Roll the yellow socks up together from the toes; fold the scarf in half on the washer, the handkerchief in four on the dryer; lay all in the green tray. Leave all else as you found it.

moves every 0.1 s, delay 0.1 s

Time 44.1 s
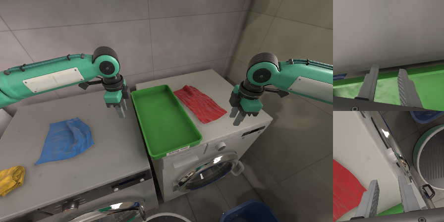C545 R567602334499600500501500400030e646552287 L456601344500600500499500600030e371554305 E500545

B502493494
hold
hold
hold
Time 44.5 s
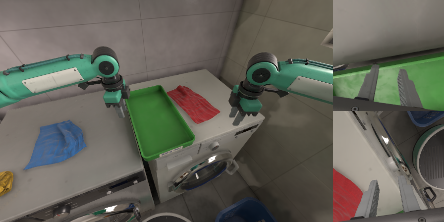C545 R568601335500600500501500400030e648552287 L457601344500600500499500600030e373555306 E500545

hold
hold
hold
hold
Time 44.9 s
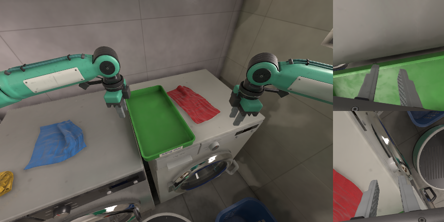C545 R568601335500600500501500400030e648552287 L457601344500600500499500600030e373555306 E500545

R498499505500499500500 L506499503500499500500
R497499513500497501500 L514500508501497499500
R495500524499494502500 L525501514501494498500
R492501533499492502497 L534501519501492498500
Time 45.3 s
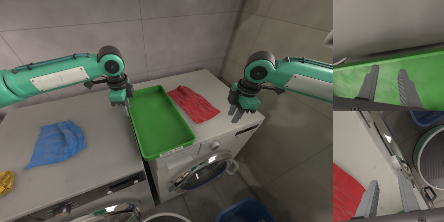C545 R566601341498600499505499400030e645552291 L463601348502600501494499600030e378555310 E500545

R491502537499491502500 L539501522501491497500
R491502539499490503500 L541502523501491497500
R491502539500490503500e479500523 L541503523502491497500e537501521
R490503540500491503500 L542504523502490497500e538500519
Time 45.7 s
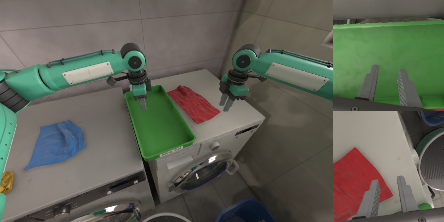C545 R562603358494600496520497402027e637553300 L481603359505600503480498598030e394556320 E500545

R490504539500491503500 L541505523501490497500
R490506539500490503500 L541506523501491496500
R491507540500490503500 L541507523502491496500
R491507539500491503500 L541508523502491497500
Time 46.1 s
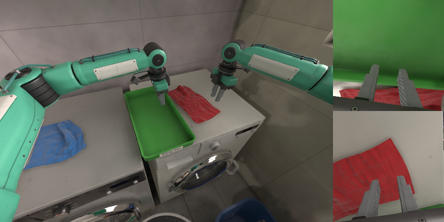C545 R558606377490599494535497406027e626555310 L499606370509599505466498594030e411557327 E500545

R490508538500491503500e467504524 L540509523501491497500
R490509539501491503500 L540509523501490496500
R491509538501491502500 L538510522501491496500
R492510533501492502500 L534510520501492497500
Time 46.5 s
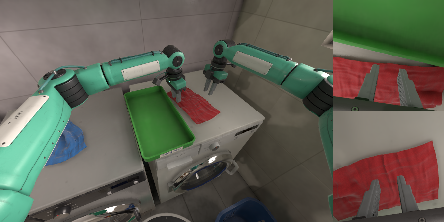C545 R554611394487599491548498412027e611558320 L517611380513599507453500588030e430561330 E500545

R493507524501494502500 L526507515501494497500
R495503515501496501500 L517504509501496498500
R497500507 L506501504
hold
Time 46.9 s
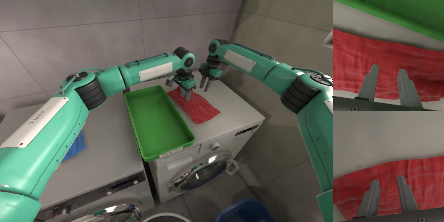C545 R552613402486599491553500415027e603560324 L526614385514599509447500585030e440563331 E500545

hold
L499499499
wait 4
L498498499
hold
hold
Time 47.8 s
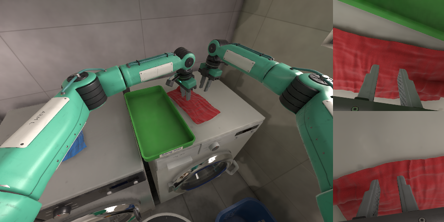C545 R552614402486599491553500415027e603560324 L525614386515599509447500585030e439563331 E500545

hold
R497506498 L497506499e500501500
R495514496e495506503 L495514500
R493521496 L493521501
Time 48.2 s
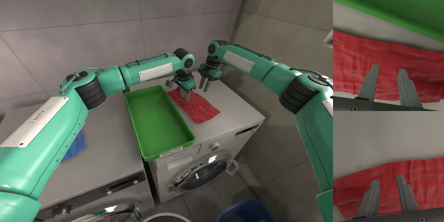C545 R551616402486599491553500415027e603561324 L525616386514599509447500585030e438563331 E500545

R492523496500500501500 L492525500501499499500
R494523496 L494523499
R497518498 L498517499500500500500
R499513498 L499513499
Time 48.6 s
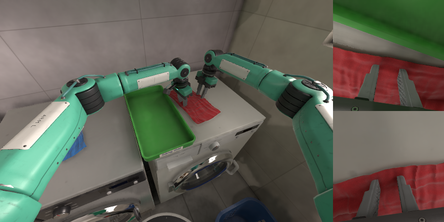C545 R549626401485598491553500415027e602566324 L523627386515598509447500585030e437569330 E500545

R500508499500500500491 L499508499500500500489
L499504499
R499503499500500499490 L499503499500500500490
R499503499500500499491 L499504499
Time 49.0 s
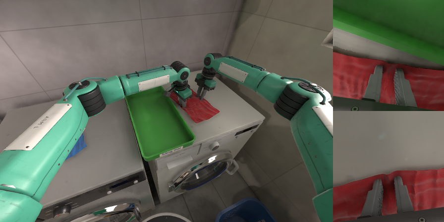C545 R549628401485598491553500415017e602567324 L523628387515598510447499585010e437570331 E500545

R499504499500500500491 L499504499499500500495
R500503499500500500495 L499504499499500500495
hold
hold
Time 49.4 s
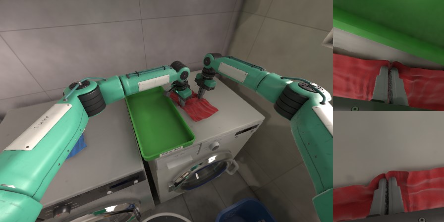C545 R549628401485598491553501415002e602567324 L523628387515598510447500585003e437570331 E500545

hold
R500504499
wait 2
R499497500 L499498500
R498490501500500500500 L498490501501500501500
R497477503501500501500 L497478502
R497465503502500501500e496483503 L496466502502500501500e500481501
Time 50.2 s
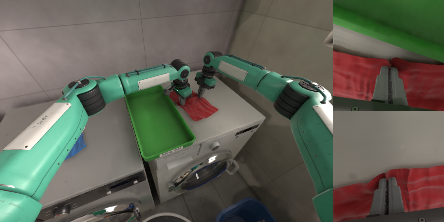C545 R548623402484598491553501415002e602565323 L522624387514598510447499585002e437567330 E500545

R496461504503500501500e495480503 L495462503502500501500e501478501
R495462505503500502500 L494462505503500502500e503480501
R495462507503500502500e494493502 L493463508503500502500e503480500
R494461508504500502500e490484503 L493463508503500502500e504478501
